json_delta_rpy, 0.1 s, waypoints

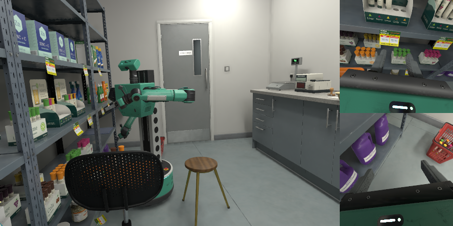R -68 -345 533, -43 -70 -56, -90 32 29, 110. L 574 245 979, 50 -78 -38, -84 -54 0, 46. Base. Camera 1530 1391 1170, -81 -56 -17, -56 83 -5

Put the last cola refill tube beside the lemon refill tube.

{"right": {"position": {"x": 0.6, "y": -0.7, "z": -0.5}, "rotation": {"roll": 0.1, "pitch": 0.0, "yaw": 0.5}}, "left": {"position": {"x": 37.3, "y": 82.0, "z": -53.7}, "rotation": {"roll": 2.5, "pitch": 1.6, "yaw": 15.4}}, "base": {"forward": 0.2, "left": 0.0, "turn_left": 0.0}}
